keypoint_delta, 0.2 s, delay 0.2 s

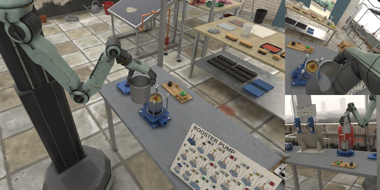R -10 676 903, 1 100 7, 99 -2 13, 110, tips 19 -11 148, 27 118 150, 6 119 150, -16 112 145. Base. Camera 1049, 0 65 76, 100 0 0

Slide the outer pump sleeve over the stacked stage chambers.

R560471555519500476476499525t500550502i499468502m501480500r501495501 B500500500
